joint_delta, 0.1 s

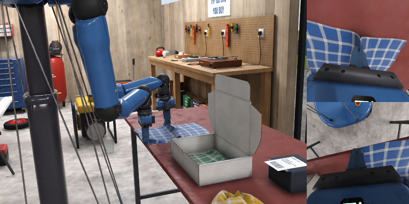R joints -52 4 91 0 -96 56, 314 87 20, 0 0 -100, 6 100 0, 3. L joints 5 4 96 0 -94 -96, 478 251 42, 9 1 -100, 100 -1 9, 2. Torso joints 725. Base. Camera -20 -1316 527, 25 94 -22, 96 -27 -5

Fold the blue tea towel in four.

R499501498500501501521 L500500499500500500498 B500500500
